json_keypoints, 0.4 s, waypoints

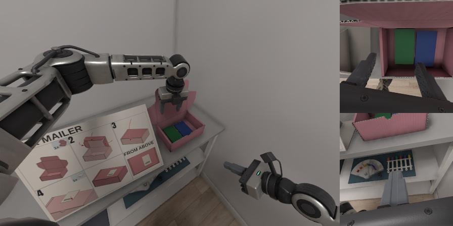R 353 -177 91, 55 61 -57, 74 -67 0, 0. L 515 83 204, 10 15 -98, 49 -87 -8, 67. Base. Head 10 42. Camera 122 14 544, 73 13 -67, 17 -98 0
{"right": {"points": [286.7, -250.2, 159.7, 345.1, -170.3, 91.0, 360.0, -183.7, 91.1]}, "left": {"points": [502.9, 65.6, 322.4, 536.6, 45.5, 200.9, 493.7, 121.2, 207.8]}, "base": [0.0, 0.0, 0.000], "head": [0.176, 0.733]}

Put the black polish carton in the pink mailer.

{"right": {"points": [286.5, -250.4, 159.7, 344.8, -170.5, 91.1, 359.7, -183.8, 91.1]}, "left": {"points": [507.5, 139.5, 433.6, 523.2, 128.2, 307.4, 482.1, 202.9, 325.7]}, "base": [-0.2, 0.1, 0.000], "head": [0.173, 0.732]}
